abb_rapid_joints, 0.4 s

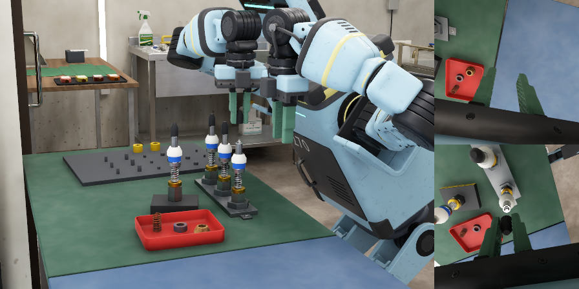R joints 142 -3 -74 93 -68 103 -156, 349 92 227, 0 0 -100, -97 22 0, 16. L joints 156 69 -86 122 122 -113 60, 352 323 242, 0 0 -100, 1 100 0, 32. Torso joints 349. Base. Camera 882 1385 531, -34 -91 -25, -94 35 1
T_ROB_R: MoveAbsJ [142.2,-3.1,-74.2,92.6,-67.8,102.6,-155.9], vmax, fine, tool0;
T_ROB_R: g_MoveTo 16.4;
T_ROB_L: MoveAbsJ [156.0,68.8,-85.9,122.4,122.0,-112.9,60.2], vmax, fine, tool0;
T_ROB_L: g_MoveTo 32.0;
Set_torso [348.6];
Set_base [0.0,0.0,0.0];

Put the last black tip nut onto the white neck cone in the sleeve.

T_ROB_R: MoveAbsJ [141.9,-3.3,-74.1,92.6,-68.1,102.5,-156.8], vmax, fine, tool0;
T_ROB_R: g_MoveTo 0.1;
T_ROB_L: MoveAbsJ [156.0,68.6,-86.0,122.4,122.0,-112.9,60.3], vmax, fine, tool0;
Set_base [0.0,-0.1,0.0];
